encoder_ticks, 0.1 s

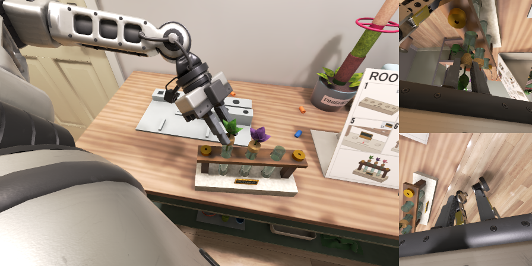R joints 117 42 -106 117 -71 83 91, 370 -140 231, 0 0 -100, -33 -94 0, 36. L joints 114 77 -122 128 -56 50 124, 330 163 188, 0 -68 -73, 100 0 0, 20. Torso joints 412. Base. Head 40 49. Camera 100 50 482, 50 42 -75, 64 -77 0
3377,2524,841,3383,1237,2994,3085,36,3346,2922,661,3503,1412,2622,3462,20,412,0,0,2048,2502,2606

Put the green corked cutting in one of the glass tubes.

3377,2524,841,3383,1237,2994,3085,36,3329,2916,655,3499,1403,2606,3453,19,412,0,0,2048,2502,2606
